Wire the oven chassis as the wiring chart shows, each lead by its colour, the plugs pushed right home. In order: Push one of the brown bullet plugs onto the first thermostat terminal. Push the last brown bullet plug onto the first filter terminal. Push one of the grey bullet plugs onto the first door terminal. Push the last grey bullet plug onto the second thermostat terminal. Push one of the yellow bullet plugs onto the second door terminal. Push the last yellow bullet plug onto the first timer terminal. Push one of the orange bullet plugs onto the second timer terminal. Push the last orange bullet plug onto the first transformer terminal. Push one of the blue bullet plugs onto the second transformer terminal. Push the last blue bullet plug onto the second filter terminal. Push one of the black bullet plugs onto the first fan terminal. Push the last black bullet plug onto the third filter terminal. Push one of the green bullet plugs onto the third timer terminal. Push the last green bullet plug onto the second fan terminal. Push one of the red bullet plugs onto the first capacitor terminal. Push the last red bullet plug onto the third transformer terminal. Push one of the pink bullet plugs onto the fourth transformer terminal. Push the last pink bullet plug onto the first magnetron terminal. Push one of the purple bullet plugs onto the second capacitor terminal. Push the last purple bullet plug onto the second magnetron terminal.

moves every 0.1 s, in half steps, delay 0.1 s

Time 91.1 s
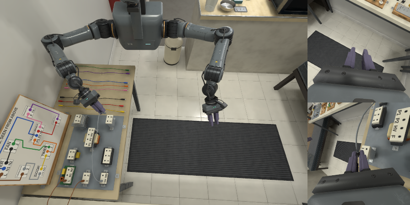C564 R422705330556566450417543464010e342667427 L588711317524570433405502468023e600657431

R449500517500508500500 B500500523
R449500518500508502500 B500500523
R451500517500510502500 B500500523
R453500516500510500500 B500500522
R452500515500508500500 B500500522
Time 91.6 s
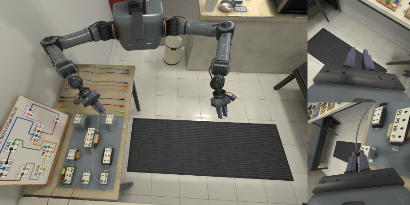C564 R423704330555566450417542464010e340668425 L601711326529570435408502460023e604657441

R454500514500508500500 B500500521
R456500513500508500500 B500500521
R455500515500508500500 B500500521
R457500514500508500500 B500500520
R457500513500508500500 B500500519
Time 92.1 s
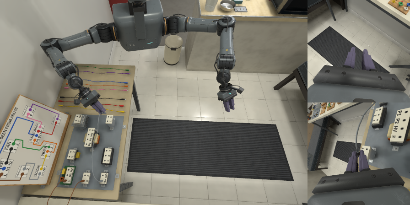C564 R423704330556566450417542464010e339671424 L614711338535570437412502453023e607657452

R459500513500508500500 B500500519
R459500512500508500500 B500500519
R460500512500506500500 B500500518
R462500511500506500500 B500500517
R464500511500506500500 B500500517
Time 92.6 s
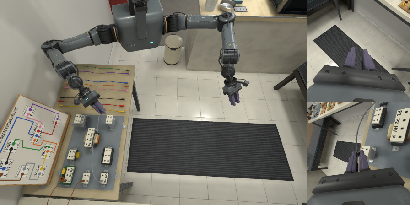C564 R423705330556566450417542464010e339673423 L624711348539570440415502447023e609657462

R466500511500506500500 B500500516
R468500511500506500500 B500500516
R468500510500506500500 B500500515
R468500510500506500500 B500500514
R470500508500506500500 B500500513
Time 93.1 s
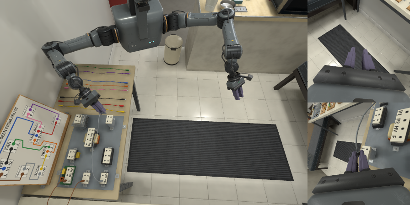C564 R423705330556566450417543464010e339675422 L632711358543570443419502442023e611657471

R472500508500506500500 B500500513
R475500509 B500500512
R476500507500504500500 B500500511
R478500507500504500500 B500500510
R480500507502504500500 B500500510
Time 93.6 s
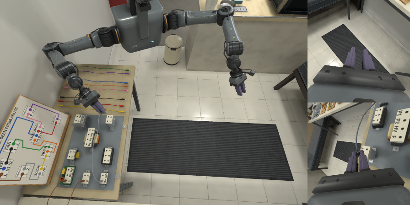C564 R423704330556566450417543464010e339677422 L638711366545570445422502438023e611657477

R482500506500504500500 B500500509
R482500504500504500500 B500500508
R484500504 B500500507
R484500504500502500500 B500500507
R486500504 B500500506
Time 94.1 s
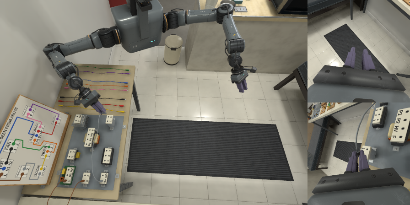C564 R423705330556566450417543464010e340678421 L642711371547570446424502436023e611657482

R491500503500502500500 B500500505
R493500504500502500500 B500500504
R493500502500502500500 B500500503
R494500500 B500500503
R496500501
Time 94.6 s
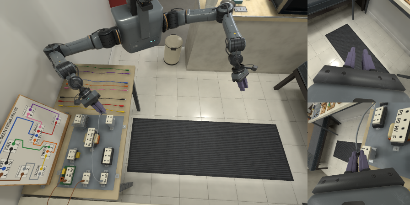C564 R423705330556566450417543464010e340678421 L644711374548570447425502434023e612657485

hold
hold
R499500496
R498498474501506498500 L500502500503498497500
R495496450499510496500 L502502501508498494500
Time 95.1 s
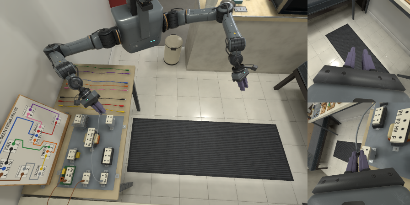C564 R423704328555566449417543465010e340678420 L644711375549570448425503434023e611656484

R488498425496514499500 L503502499511496491500
R482502410495520503500 L504502501512496489500
R478504405496522505500 L503502503509496490500
R471510405495522509500 L503502503509496490500
R467512406491522514500 L503500503509496490500
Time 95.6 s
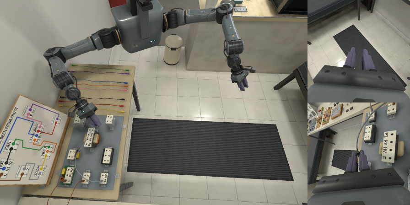C564 R418705307546566440412541477010e345676410 L645712375556570456428515432023e609654479

R462514406490522518500 L502500501507496490500
R459518410491522520500 L502500501507496490500
R459520412490520524500 L502500501507498492500
R459522416492520527500e546488454 L501500503507498492500
R460528420492520527500e548486454 L501500503507496490500
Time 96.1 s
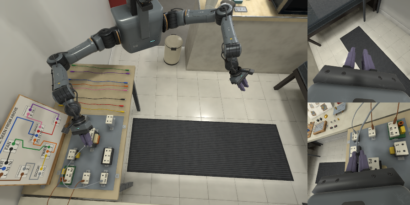C564 R406711280518567428402520494010e358673394 L646712375564567463432527432023e607653473

R459532422489518528500e547494456 L502498501507496490500
R464542428492514527500e548504461 L502498501506498489500
R478542445494510519500 L501500503505498491500
R487536467496506511500 L501502503504498495500
R494522486
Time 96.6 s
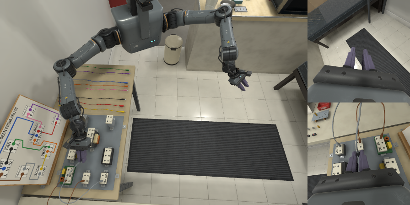C564 R399720264497564423400501504010e368673385 L646712376570563468436536432023e605652469

R499508496 L500502500501500498500
hold
hold
hold
R498510480498500499500
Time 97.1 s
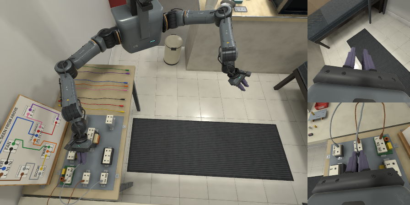C564 R399722262496564423400500505010e370674384 L646712376571563468437537432023e604652469

R496520461
R498524453
R498524453497500501500
R498528460
R499530468
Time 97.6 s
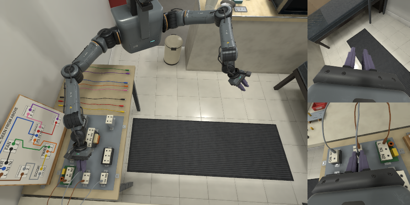C564 R398728252496563422400500505010e379677379 L646712375571563468437537432023e604652469

R500524481
R499516489
R499512496
R500512500
R499518504
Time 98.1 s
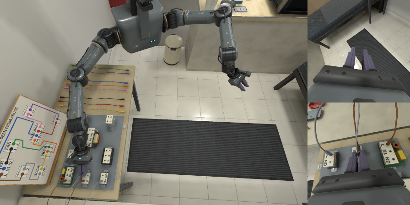C564 R398733248496562422400500505010e386680375 L646712376571563468437537432023e604652469

R498524506
R498524506
hold
R500518508504500499500
R500518508
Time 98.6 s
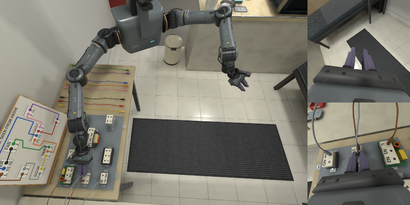C564 R398734248497561421400500505010e384681376 L646712375571563468437537432023e605652469

hold
hold
hold
R499526510
R498532512
R500532513
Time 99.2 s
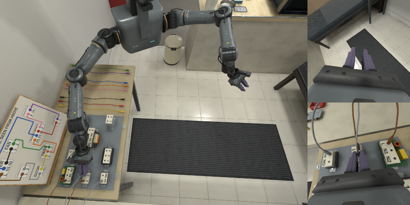C564 R398735248497560420400501505010e384682377 L646712375571563468437537432023e605652469

R500530513
hold
R498528512
R500518506
R499510502
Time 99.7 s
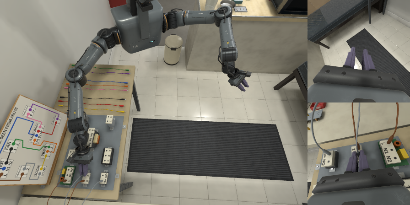C564 R398735248497560420400501505010e383682377 L646712375571563468437537432023e605652469

R500504500
R501500498
R501498498
hold
hold
